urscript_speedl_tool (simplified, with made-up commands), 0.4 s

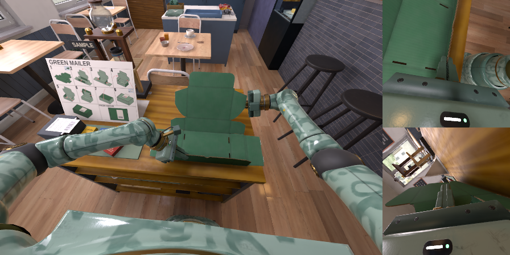R 191 420 448, -93 33 19, 22 88 -42, 0. L -25 487 225, 64 77 -4, -9 2 -100, 3. Base. Head 6 53. Camera 1344, 0 80 61, 100 0 0

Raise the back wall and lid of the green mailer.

right: speedl(in_tool([-0.133, 0.021, -0.022, -0.07, -0.18, -0.68]), a=5)
right: rq_move(255)
left: speedl(in_tool([-0.002, 0.012, -0.001, 0.19, 0.01, 0.16]), a=5)
left: rq_move(255)
set_base([0.000, 0.000, 0.000])
set_head([0.00, 0.00])
